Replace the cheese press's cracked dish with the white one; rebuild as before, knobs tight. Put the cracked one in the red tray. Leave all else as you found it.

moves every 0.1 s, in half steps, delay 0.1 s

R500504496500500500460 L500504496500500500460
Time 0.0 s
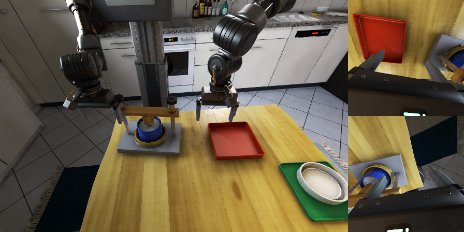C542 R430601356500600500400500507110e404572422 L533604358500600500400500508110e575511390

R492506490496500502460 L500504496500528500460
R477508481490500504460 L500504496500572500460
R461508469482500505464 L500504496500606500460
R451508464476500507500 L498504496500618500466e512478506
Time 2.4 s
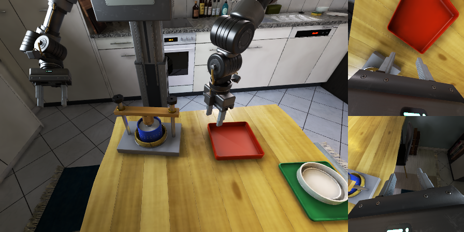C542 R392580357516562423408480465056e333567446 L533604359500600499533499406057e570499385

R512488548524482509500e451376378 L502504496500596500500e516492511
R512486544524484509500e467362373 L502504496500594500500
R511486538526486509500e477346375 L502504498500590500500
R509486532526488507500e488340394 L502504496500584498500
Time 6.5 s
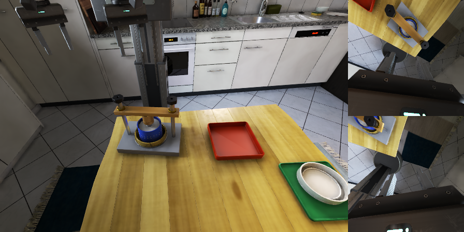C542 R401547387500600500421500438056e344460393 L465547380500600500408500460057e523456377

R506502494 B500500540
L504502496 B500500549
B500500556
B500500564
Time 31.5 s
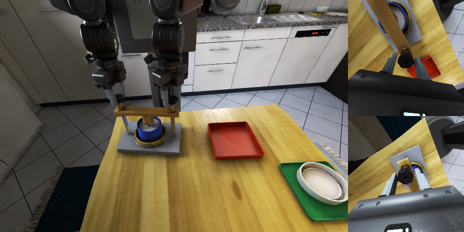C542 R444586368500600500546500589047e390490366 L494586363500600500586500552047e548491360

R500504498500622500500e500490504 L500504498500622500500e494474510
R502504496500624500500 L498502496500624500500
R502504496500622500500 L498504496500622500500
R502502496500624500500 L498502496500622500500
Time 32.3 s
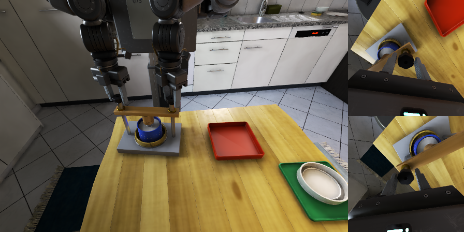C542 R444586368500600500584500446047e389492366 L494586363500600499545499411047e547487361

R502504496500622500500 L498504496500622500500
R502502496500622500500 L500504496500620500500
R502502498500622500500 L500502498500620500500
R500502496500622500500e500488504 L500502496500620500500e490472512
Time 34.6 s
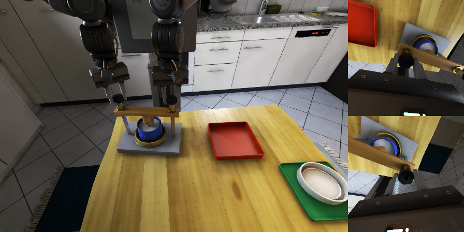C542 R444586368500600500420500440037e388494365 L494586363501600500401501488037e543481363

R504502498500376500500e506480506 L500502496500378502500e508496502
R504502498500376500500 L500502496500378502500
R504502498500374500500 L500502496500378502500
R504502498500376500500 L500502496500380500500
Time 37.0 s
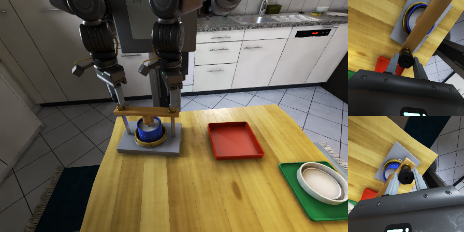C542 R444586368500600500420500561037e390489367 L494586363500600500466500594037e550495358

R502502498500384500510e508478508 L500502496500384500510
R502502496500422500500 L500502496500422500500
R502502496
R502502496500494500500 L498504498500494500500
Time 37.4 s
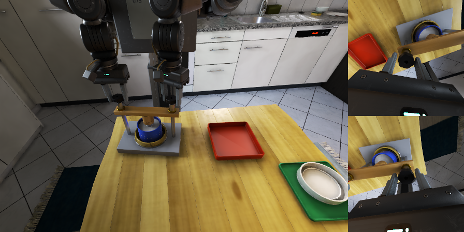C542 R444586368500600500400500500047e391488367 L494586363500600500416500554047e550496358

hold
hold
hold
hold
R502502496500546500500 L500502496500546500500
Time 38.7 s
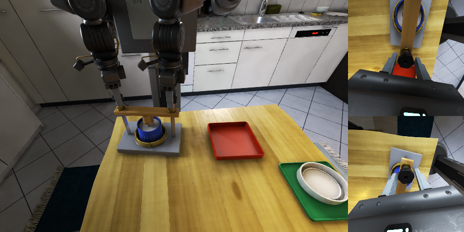C542 R444586368500600500474500597047e390489366 L494586363500600500530500595047e550493359

R502502498500624500500e500492502 L498502498500622500500
R500504496500624500500 L498502498500624500500
R500504496500622500500e500486504 L500502496500622500500e492470512
R500502496500622500500 L500504496500622500500
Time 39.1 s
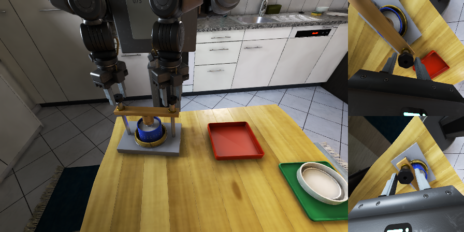C542 R444586368500600500554500584047e390490366 L494586363500600500590500543047e549491360

R502502496500622500500 L500504496500622500500
R502502496500622500500 L498504498500622500500
R502504496500624500500e502488504 L500502496500622500500e492472510
R500504496500624500500 L500502496500622500500
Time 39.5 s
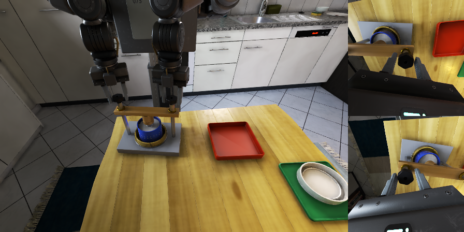C542 R444586368500600500600500507047e389491366 L494586363500600500588500453047e547488361

R500502498500624500500 L498502498500622500500
R500502498500622500500 L498504498500622500500
R500502496500624500500e502488504 L498502496500624500500e492472514
R502504496500622500500 L500502496502622500500
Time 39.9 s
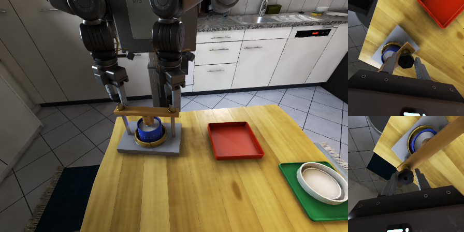C542 R444586368500600500572500430047e389492366 L494586363500600499525499403047e546486361

R502502496500622500500 L500502498502620498500
R502504498500622500500 L500504498500622500500
R502502496500624500500e502488504 L498504496500622500500e490472512
R500504496500622500500 L500504496500622500500
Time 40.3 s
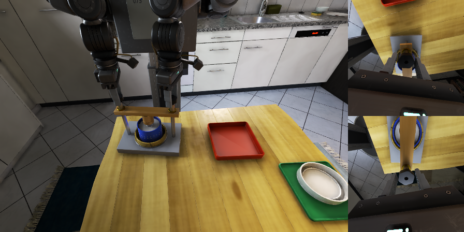C542 R444586368500600500507500400047e389493365 L494586363500600500454500411047e545484362

R500502496500624500500 L498502496500622500500
R500504498500622500500e502488504 L500502498500622500500
R502502496502616500500 L500502496500616500500
R502502496502576500500 L500504496502576500500
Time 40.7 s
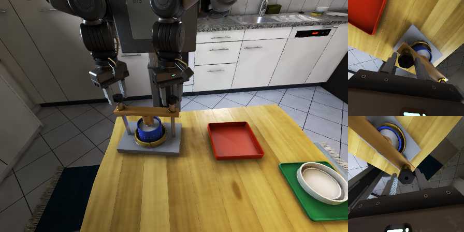C542 R444586368500600500424499435047e389493365 L494586363500600499401500483047e544481364

R500502496500534500500 L498504496502532500500
hold
R502504498500500500484 L500502498500500500484
L500502498
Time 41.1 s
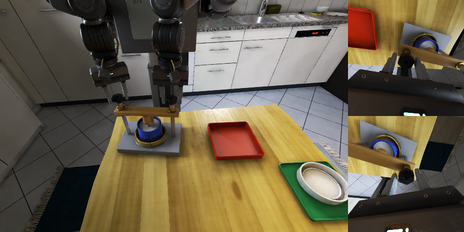C542 R444586368499600500411499455047e389493365 L494586363500600500400500507047e544481364

hold
R504502496
hold
R504502496500500498493
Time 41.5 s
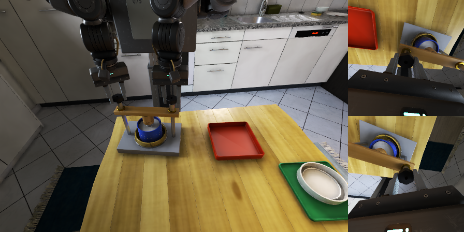C542 R444586368499600500411499455037e389493365 L494586363500600500400500507037e544481364

R504502496500500498504 L500504496500500500493
L500504496500500500504
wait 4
R504502496500454498500 L500502496500454500500e496484508
R504502496502406498500 L500502496500408500500
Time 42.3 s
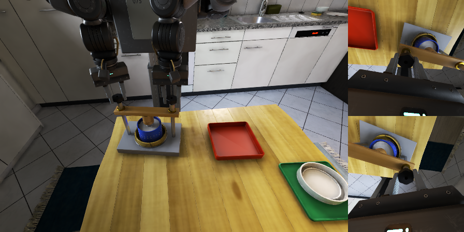C542 R444586368499600500411499455037e389493365 L494586363500600500400500507037e544481364

R504502496502378500500 L500502496500380500500
R504502498502376500500e506480506 L500502496500378500500
R504502498500376498500 L500502496500380500500
R504502498500376498500 L500502496500380500500e502494504
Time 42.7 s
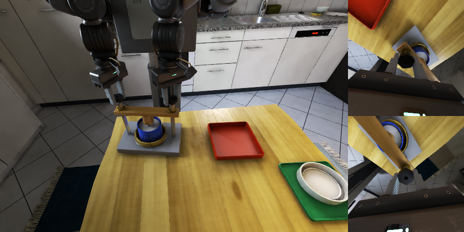C542 R444586368499600500470500405037e389492366 L494586363500600500426500433037e545484363

R504502498502374500500 L500502496500376500500
R504502498502376500500 L500502496500376500500
R504502498502376500500e506480506 L500502496500378500500
R504502498502374500500 L500502496500378500500
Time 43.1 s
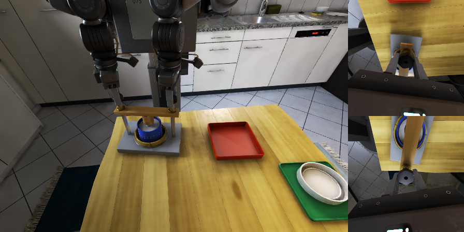C542 R444586368500600500550500413036e389492366 L494586363500600500499500400037e546486362

R504502498500374500500 L500502496500378500500e502494502
R504502498502374500500 L500502496500378500500
R504502498502376500500 L500502496500378500500
R504502498502376500500e504480508 L500502496500378500500e504496502
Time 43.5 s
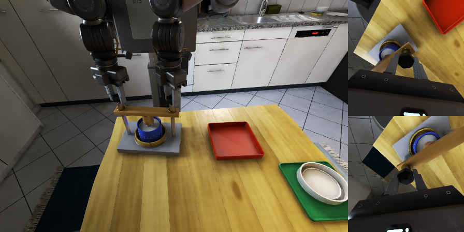C542 R444586368500600500598500479036e389491366 L494586363500600500573500431037e547488361

R504502498500376500500 L500502496500378500500
R502502498500376500500 L500502496500378500500
R502502498502374500500e504480506 L500502496500376500500e502496500
R502502498502376500500 L500502496500378500500
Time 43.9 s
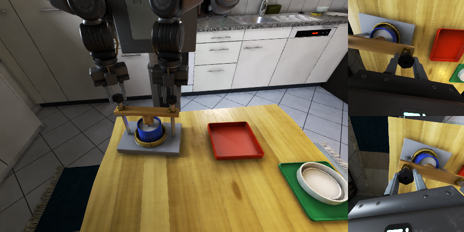C542 R444586368500600500581500558036e390490366 L494586363500600500600500508037e548490360

R502502498500376500500 L500502496500380500500
R502502498500376500500 L500502496500378500500
R502502498502378500500e506480508 L500502496500380500500e500494502
R502502498500376500500 L500502496500376500500
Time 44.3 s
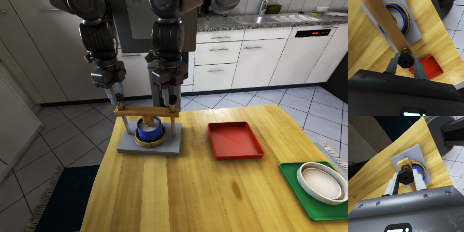C542 R444586368500600500512500599036e390490366 L494586363500600500563500578037e549492359

R502502498500376500500 L500502496500376500500
R502502498500378500500 L500502496500378500500
R502502498500378500500e508480508 L500502496500378500500e500494502
R502502498500378500500 L500502496500378500500
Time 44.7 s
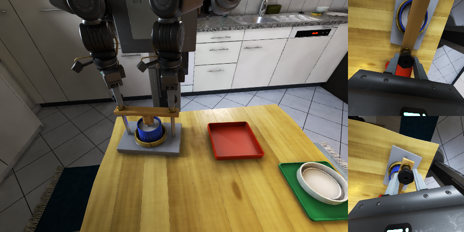C542 R444586368500600500434500575036e390489367 L494586363500600500484500599037e550495358

R502502498500378500500 L500502496500380500500
R502502498500384500511 L500502496500386500510
R502502498500422500500 L500502496500424500500
L500502496500466500500
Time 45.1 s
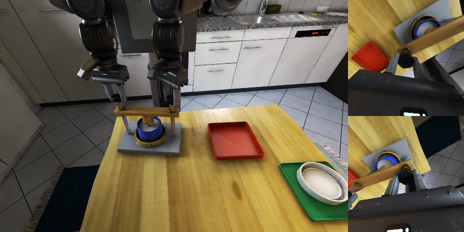C542 R444586368500600500400500506045e390488367 L494585363500600500419500559044e551497358

R502502496
L498504498500500500500
hold
hold
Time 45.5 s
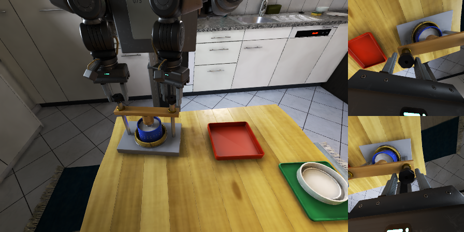C542 R444586368500600500400500499047e390488367 L494586363500600500415500553047e551497358

hold
R500502496500546500500e506482506 L498502498500538500500e494478508
R500502496500592500500 L498502498500578500500
R500502496500620500500 L500502496500602498500
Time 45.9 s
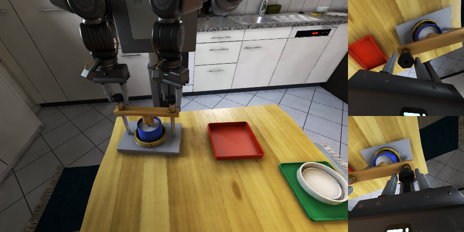C542 R444586368500600500404500527047e391488367 L494585363500600499431500572047e550495358

R500504496500620500500e502490504 L500504496502602498500
R502504496500622500500 L498504496502602500500
R502504496500622500500 L498504496500602500500e496474508
R502502498500624500500 L500502496500604500500
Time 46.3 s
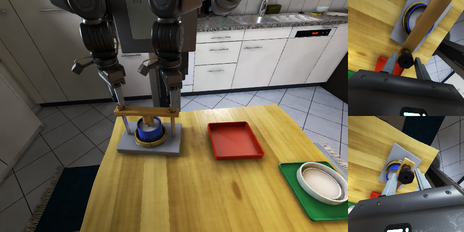C542 R444586368500600500445500584047e391488367 L494586363500600500483500599047e550495358

R500502498500624500500e498490504 L500502498500604500500
R500502498500622500500 L498502498500602500500
R500504496500624500500e498488504 L500504496500604500500
R502504496500624498500 L500502496500602500500
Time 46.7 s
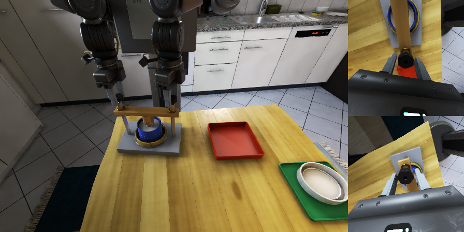C542 R444586368499600500536500593047e390490366 L494586363500600500559500581047e549492359

R500504496500622500500 L500502496500602500500e494474510
R500502496500622500500 L498502498500602500500
R502502496500622500500e502486504 L498504496500604500500
R502502496500622500500 L500504498502602500500
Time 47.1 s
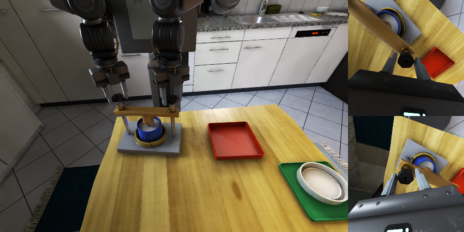C542 R444586368500600500593500537047e389491366 L494586363500600500597500524047e549490360

R500502496500622500500 L500502496500602498500e492474510
R502502496500624500500 L500502496500604500500
R500504498500622500500e502490504 L498502496500602500500
R500504498500624500500 L498504498502602500500
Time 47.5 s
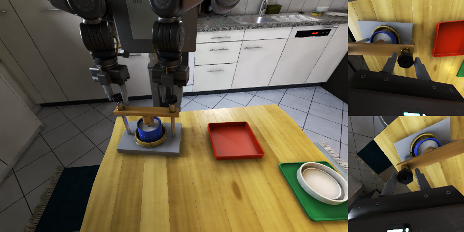C542 R444586368500600500594500466047e389491366 L494585363500600500593500464047e548489360

R502504498500622500500 L498504498500602500500e492474510
R502502496500624500500 L500504496500604500500
R500502496500624500500e502488504 L500502496500604500500
R500502496500622500500 L500502498502602500500
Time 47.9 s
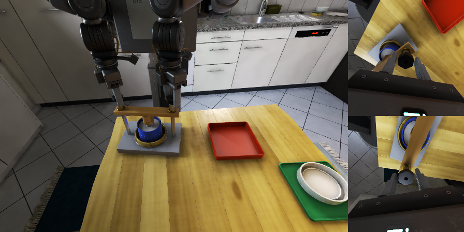C542 R444586368500600500538500407047e389492366 L494586363500600500549499413047e547487361

R500504496500622500500 L498502498500604500500
R502504496500622500500e500490504 L500502496500602500500e492474512
R500504496500624500500 L500504496500604500500
R500502498500624500500 L498504496502604500500
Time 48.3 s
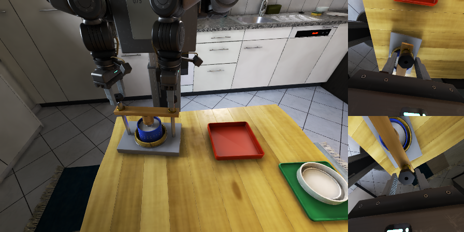C542 R444586368500600500457500410047e389493365 L494586363500600500481500402047e546485362

R502502498500614500500 L498502498500596500500
R502502496500578498500e498488504 L498502496500564500500
L500502496500528500500
L500504496
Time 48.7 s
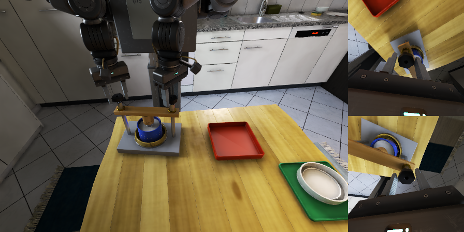C542 R444586368500600500411500454047e389494365 L494585363500600500433500425047e545483363

R502504498502500500484 L500504498500500500484
hold
hold
hold
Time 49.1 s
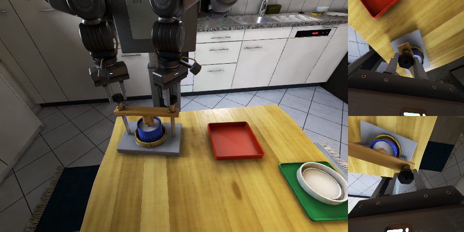C542 R444586368500600500411500455036e388493365 L494586363500600499433500426037e545483362

hold
R504502498500500500494 L500502498502500500493
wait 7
L500500498
R504500498500494500500 L500498498500492500500
R504500498500462500500 L500498498500458500500e500482508
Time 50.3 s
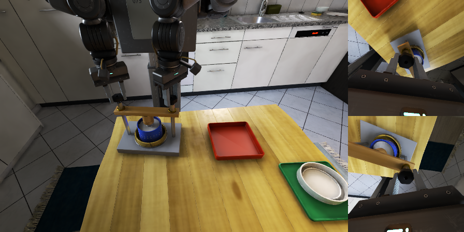C542 R444586368500600500411500454036e388493365 L494586363500600500434500425037e545483363

R504500498500428500500 L500498498500418500500
R504500498500408500500 L500498498500394500500
R504500498500404500500e504480506 L500498498500388500500
R504500498500404500500 L500498498500390500500e504490504
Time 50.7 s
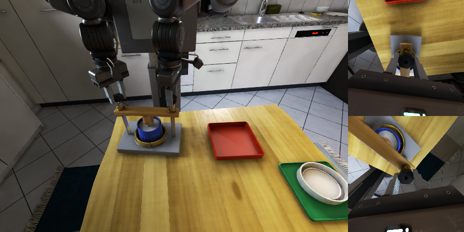C542 R444586368500600500447500415036e389493365 L494586363500600500490500400037e546485362

R504500498500402500500 L500498498500388500500
R504500498500402500500 L500498498500386500500
R504500498500402500500 L500498498500386500500
R504500498500402500500e504480508 L500498498500388500500e504492504
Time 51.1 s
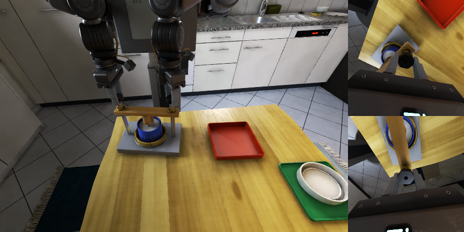C542 R444586368500600500509500400036e389492366 L494586363500600500561500421037e547487361

R504500498500400500500 L500498498500388500500
R504500498500402500500 L500498498500386500500
R504500498502404500500 L500498498500388500500e504492502
R504500498502404500500 L500498498500388500500
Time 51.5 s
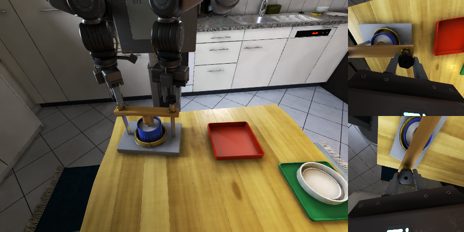C542 R444586368500600500561500421036e389492366 L494585363500600500597500476037e548489361

R504500498500402500500e506478506 L500498498500388500500
R504500498500402500500 L500498498500388500500
R504500498500404500500 L502498498498388500500e502490504
R504498498500402500500 L502498498500386500500
